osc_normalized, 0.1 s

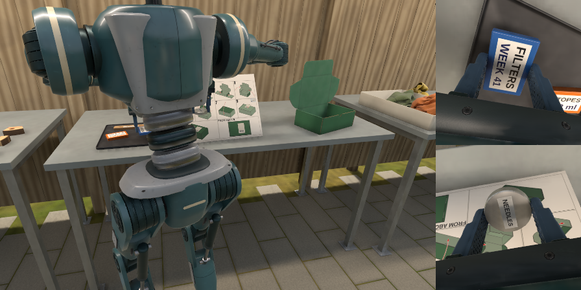R 281 -254 155, 1 0 -100, 22 98 0, 55. L 443 -56 57, 0 0 -100, 17 99 0, 51. Base. Camera -642 241 475, 77 -48 -42, -53 -85 1

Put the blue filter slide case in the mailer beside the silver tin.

[0.000, 0.000, 0.000, 0.000, 0.000, 0.000, 0.11, -0.078, 0.077, 0.068, 0.005, 0.002, 0.035, 0.18, 0.000, 0.000, 0.000]
